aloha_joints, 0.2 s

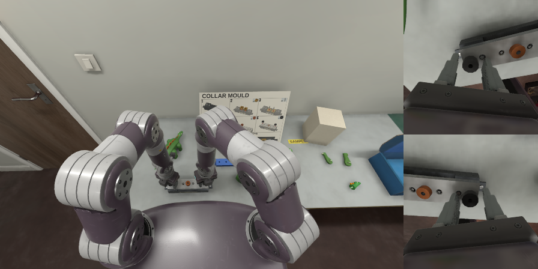R joints -33 41 49 89 -30 1 -133, 314 -28 67, 0 -1 -100, 27 -96 1, 46. L joints -11 26 73 81 143 -1 22, 314 144 68, 0 1 -100, -43 -90 -1, 47. Torso joints 833. Base. Camera 14 -1 918, 57 -2 -82, -3 -100 0
[-0.185, 0.446, 1.271, 1.416, 2.504, -0.016, 0.382, 0.50, -0.571, 0.714, 0.859, 1.560, -0.526, 0.016, -2.322, 0.49, 0.833, 0.000, 0.000, 0.000]

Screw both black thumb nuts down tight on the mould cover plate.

[-0.183, 0.450, 1.269, 1.414, 2.289, -0.013, 0.203, 0.23, -0.572, 0.677, 0.929, 1.508, -0.348, 0.032, -2.097, 0.24, 0.833, 0.000, 0.000, 0.000]
